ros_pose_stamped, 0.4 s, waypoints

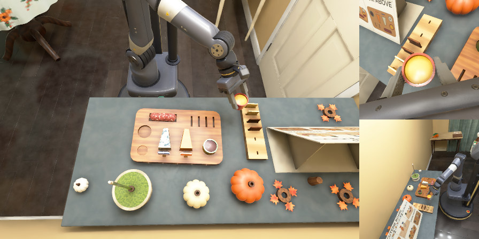R 376 414 137, 48 45 -75, 68 -73 0, 55. Base. Camera 724 166 734, -41 3 -91, 1 100 2
pose: {position: {x: 0.3764, y: 0.4140, z: 0.1369}, orientation: {x: -0.872, y: -0.342, z: -0.326, w: 0.130}}
gripper: {position: 0.0551}
base: {forward: 0.0000, left: 0.0000, turn_left: 0.000}

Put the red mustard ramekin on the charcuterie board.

pose: {position: {x: 0.4070, y: 0.2634, z: 0.1388}, orientation: {x: -0.895, y: -0.278, z: -0.335, w: 0.102}}
gripper: {position: 0.0493}
base: {forward: 0.0001, left: -0.0001, turn_left: 0.000}
